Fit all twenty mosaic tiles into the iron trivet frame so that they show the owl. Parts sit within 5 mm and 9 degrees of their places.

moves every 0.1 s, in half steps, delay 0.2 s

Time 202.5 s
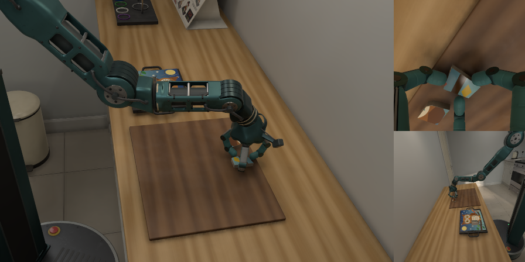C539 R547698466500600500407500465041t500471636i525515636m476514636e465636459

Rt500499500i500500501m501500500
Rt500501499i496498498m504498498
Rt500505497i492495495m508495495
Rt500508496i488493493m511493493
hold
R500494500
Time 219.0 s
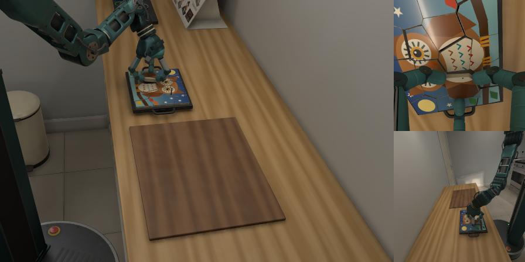C539 R475692558500600500413500548045t500469637i526515638m473516638e431639507

Ri491494496m510491494
Ri491494496m510491494
R501500498499500497500i491494496m510491494
R501502498498498492500i491494496m510491494
R499504497498496487500i491494496m510491494
R499506497499496490500i491494496m510491494
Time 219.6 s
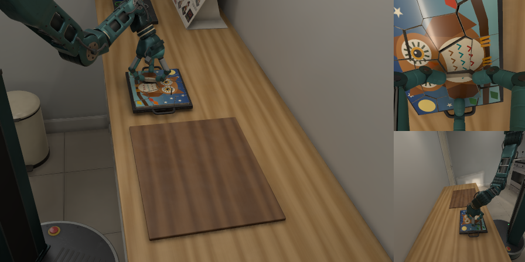C539 R475692558501600500413501548045t500469637i526515638m473516638e430639507

R500508500i491494496m510491494
R500510500499500502500i491494496m510491494
R502510501498502503500i491494496m510491494
Ri491494496m510491494
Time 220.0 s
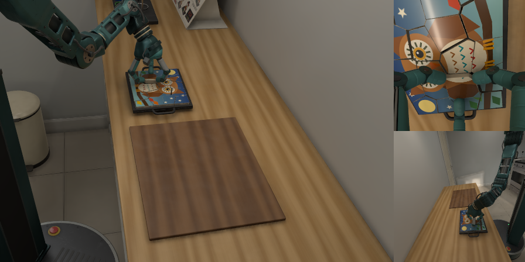C539 R475694558507600499412506547045t500469637i526515638m473516638e429640506

R502502501497502501500t500507496i494495497m508493496
R500502500t500502499i498498499m503498499
Rt500499501i501500500m500500501
Rt500498502m499501502
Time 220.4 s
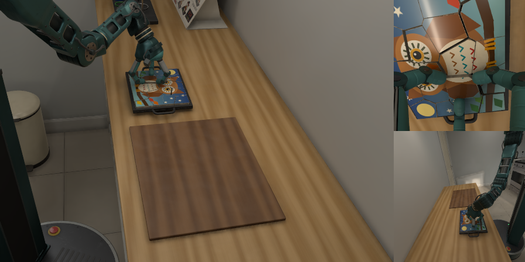C539 R475695558505600497412506548046t500469637i527515638m473516638e430639507

Rt500498503i502501500m498501504
Rt500500501
hold
Rm497502503
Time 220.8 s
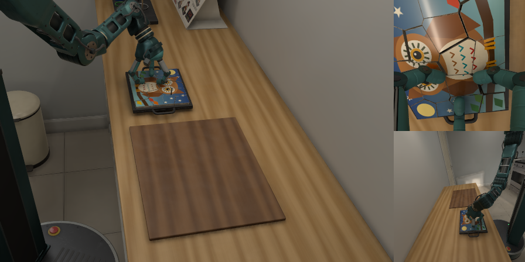C539 R475695558505600498412506548048t500467640i528516638m473516639e430639507

Rm496502503
R499504497t500499500m495503503
R499494497
R500482500m495503504
R504460505m496502503
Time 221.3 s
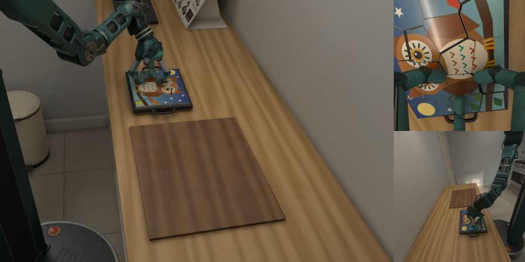C539 R475694557505600498412506548049t500467639i529517638m471517641e430639507

R507438511t500498503i504502505m498501502
R514418520t500491511i508505512m494503508
R518406528t500486512i512507513m490506508
R520408529t500484509i514508509m487507507
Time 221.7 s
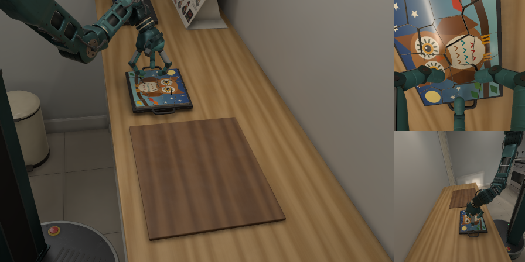C539 R476682560505600497412506548058t500464643i533519643m466519646e431636510

R519420526t500489504i509505504
R515442518m495503501
R508464510
R502484504t500498500
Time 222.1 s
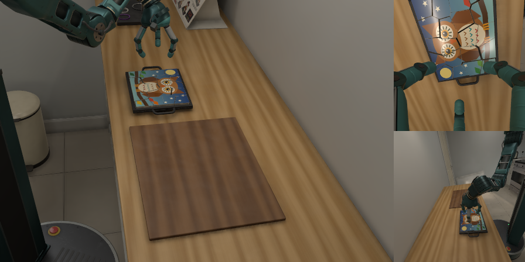C539 R480665565505600497412506548088t500448653i545526652m454526653e435628518

hold
R500500500
hold
hold
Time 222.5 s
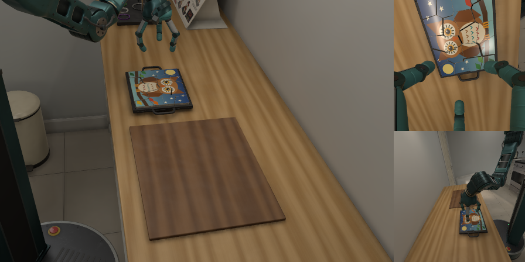C539 R481663566505600497412506548090t500447653i546526653m454527653e436627519

hold
hold
hold
hold
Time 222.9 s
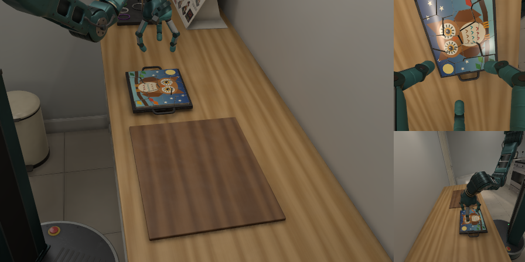C539 R481663566505600497412506548090t500447653i546526653m454527653e436627519

hold
hold
hold
hold
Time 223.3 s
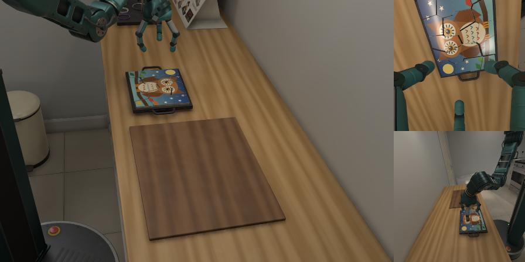C539 R481663566505600497412506548090t500447653i546526653m454527653e436627519

done
